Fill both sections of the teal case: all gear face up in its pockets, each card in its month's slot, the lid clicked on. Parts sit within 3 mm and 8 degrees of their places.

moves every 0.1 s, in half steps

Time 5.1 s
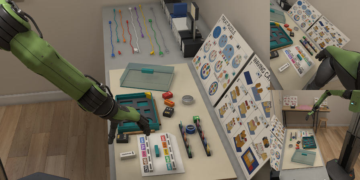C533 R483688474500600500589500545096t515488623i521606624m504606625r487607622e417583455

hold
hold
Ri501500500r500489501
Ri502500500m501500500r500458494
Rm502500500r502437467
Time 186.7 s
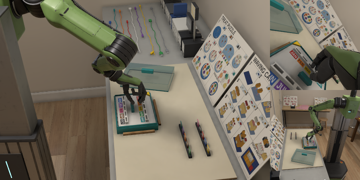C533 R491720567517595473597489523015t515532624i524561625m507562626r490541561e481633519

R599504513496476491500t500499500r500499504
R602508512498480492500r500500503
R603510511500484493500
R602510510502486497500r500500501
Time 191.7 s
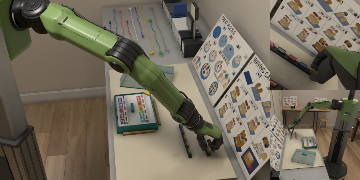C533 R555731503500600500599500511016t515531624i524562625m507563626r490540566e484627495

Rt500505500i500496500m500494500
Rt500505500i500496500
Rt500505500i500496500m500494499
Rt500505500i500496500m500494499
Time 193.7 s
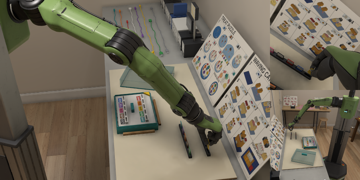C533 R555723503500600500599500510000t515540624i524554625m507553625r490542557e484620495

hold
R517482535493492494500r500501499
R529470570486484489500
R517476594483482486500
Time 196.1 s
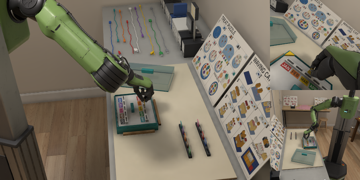C533 R497718567506600501598494520000t515540624i524554625m507553625r490543556e472642493

R500500500
R500500500500500500500
hold
hold
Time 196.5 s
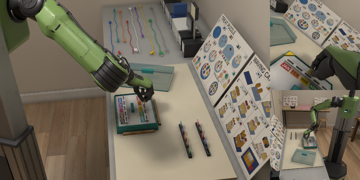C533 R497718567506600501598494520000t515540624i524554625m507553625r490543556e472642493

R500510502498500502500
R499520504
R499522504497502503500
R500518502
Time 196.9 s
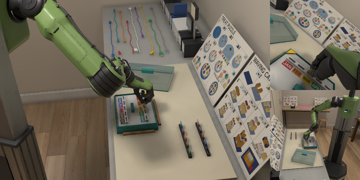C533 R497722568505600499598496519000t515540624i524554625m507553625r490543556e469647493

R502514500
R502510500
R500504500500500500500
R500502500
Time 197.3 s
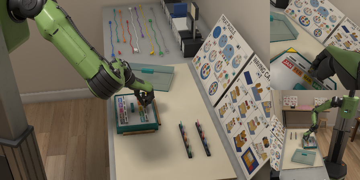C533 R497723568504600499598496519000t515540624i524554625m507552625r490543556e467649494

hold
hold
hold
Rt500504499i499498500m500497499
Rt500499500i500499500m500499500
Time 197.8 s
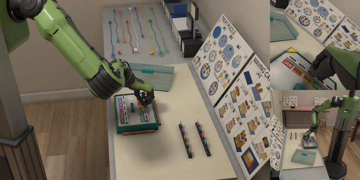C533 R497723568504600499598496519000t515540624i524554626m507553625r490543556e467649494

Rt500498500i500501500m500502500
Rt500498500i500503500m500503500
Rt500497500i500505500m500504500
Rt500494500i500506500m500508500r500499502
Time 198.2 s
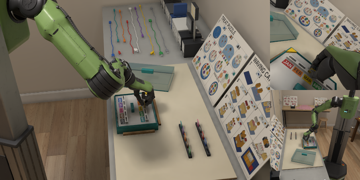C533 R497723568504600499598496519004t515537624i524557625m507556626r490543556e467649494

Rt500495500r500499505
Ri500503500r500499506
Rr500499506
Rr500499505
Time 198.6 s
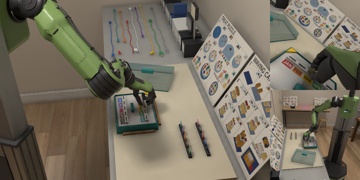C533 R497723568504600499598496519015t515532624i524561625m507562625r490541562e467649494

hold
Rr500499502
hold
Rr500500501
hold
R498496500
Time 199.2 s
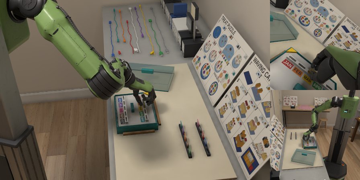C533 R497723568504600499598496519015t515532624i524562625m507562625r490540566e467649494

R498482500e500482500
R500466500e500466500
R502458500e500458502
R500462500e496464501
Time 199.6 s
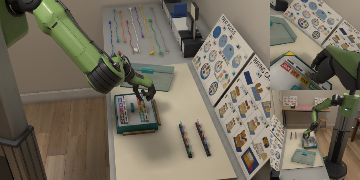C533 R497716568504600499598496519015t515532624i524562625m507562625r490540566e468643494

R500478500e494476501
hold
R500500500500500500500
hold
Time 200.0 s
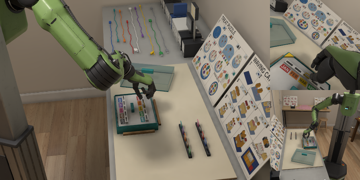C533 R497715568504600499598497519015t515532624i524562625m507562625r490540566e467640494

hold
R503500497
R528508476498498498500t500499500
R558518452497496495500
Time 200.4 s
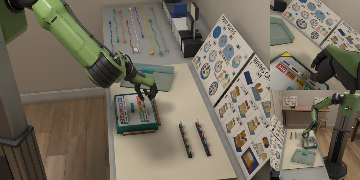C533 R501716565505600498598495520015t515531624i524562625m507562625r490540566e469638493

R574524435
R576524429498498498500
R574520427500498500500
R573518424500500502500
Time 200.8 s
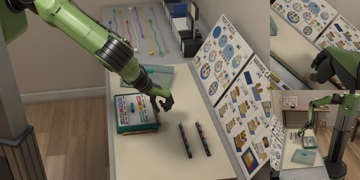C533 R517721549506600498597495522016t515531624i524562625m507562625r490540566e477624492

R571514422501502504500
R570512418503504507500
R567510413504508509500
R557510413506510510500
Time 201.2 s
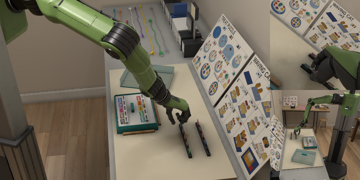C533 R531724532500600500598500518016t515531624i524562625m507562625r490540566e482615494

R540508425508512510500
R524508442508512508500
R510506465507510506500
R504502484
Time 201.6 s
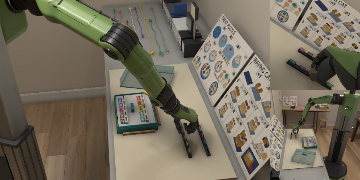C533 R535725521495600506599504511016t515531624i524562625m507562625r490540566e482614493

hold
R500500500
hold
hold
R500510498502500498500
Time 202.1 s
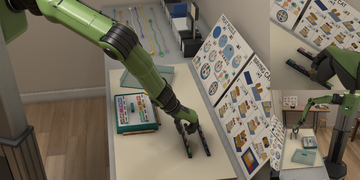C533 R535725521495600506599504511016t515531624i524562625m507562625r490540566e481614493

R503520497505502497500
R501522496505502497500
R498520500503500497500
R500514500
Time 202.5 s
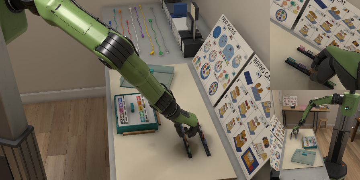C533 R536729520497600509599502510016t515531624i524562625m507562625r490540566e477621490

R500510502
hold
R500502500
hold
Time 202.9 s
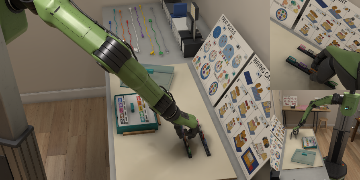C533 R536731520498600509599501510016t515531624i524562625m507562625r490540566e476624490

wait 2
Rt500506500i500495500m499494500
hold
Rt500505500i500494500m500494500
Rt500505500i500494500m500494500
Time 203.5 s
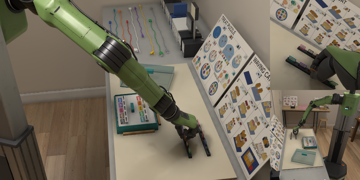C533 R536731521498600509599501510005t515536625i524557626m506556626r490540566e476624490

Rt500505500i500494500m500494500
Rt500505500
Rt501504499i499498499m500498499
Rt501508496i499497498m500497497r500500498
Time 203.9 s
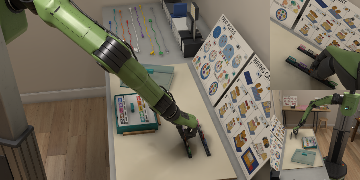C533 R536731521498600509599501510000t515538625i524553626m506553626r490540566e476623490

Rt501510496i499496498m500496497r500500497
Ri499495498m499494497r500500497
Rr500500497
R500488500r500500497
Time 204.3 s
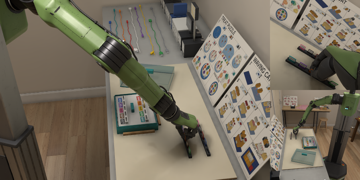C533 R536731521498600509599501510000t515539624i524553625m506553625r490540563e476624490

R502468502495502503500m500495498r500500497
R502456509488498499500
R504458517479490493500r500501497
R503464530476484488500
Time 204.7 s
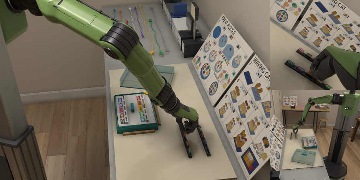C533 R537723522499600500599501513000t515539624i524552625m506552626r490541559e483613494

R500464543475480486500
R488468561481482485500r500501498
R468476579491486486500
R449482589500492490500
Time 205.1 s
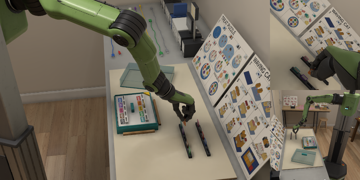C533 R535717534510599488597493525000t515539624i524552625m506552626r490542556e488608500

R437488588508498494500
R432490589513502499500
R431492587514502501500
R429492586516504504500
